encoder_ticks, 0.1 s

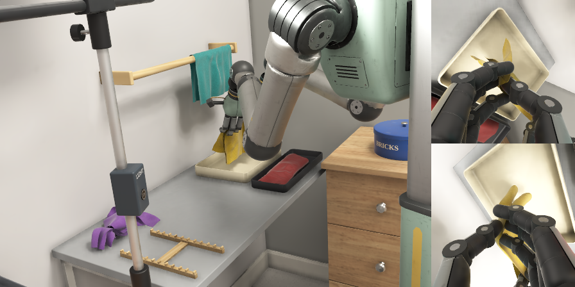R joints 28 -6 -2 86 -38 -87 -136, 689 -100 935, 44 15 -89, -90 6 -43, 0, tips 0 -9 144, 23 -3 143, 0 9 147, -23 0 146. L joints 28 -1 -32 90 12 -89 174, 659 30 935, 47 -2 -88, 79 -43 43, 0, tips 0 6 143, 23 3 143, 0 -12 147, -23 6 143. Torso joints 801. Base. Camera -628 926 1393, 80 -52 -31, -57 -82 -9
2372,1976,2030,3021,1611,1061,496,0,0,-9,144,23,-3,143,0,9,147,-23,0,146,2365,2031,1690,3067,2185,1033,4026,0,0,6,143,23,3,143,0,-12,147,-23,6,143,801,0,0,2048

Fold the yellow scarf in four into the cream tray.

2373,1978,2028,3020,1613,1062,499,0,0,4,137,23,-2,143,0,-1,143,-23,-8,142,2364,2031,1693,3068,2183,1032,4023,0,0,-5,138,23,3,143,0,-3,144,-23,6,143,801,0,0,2043
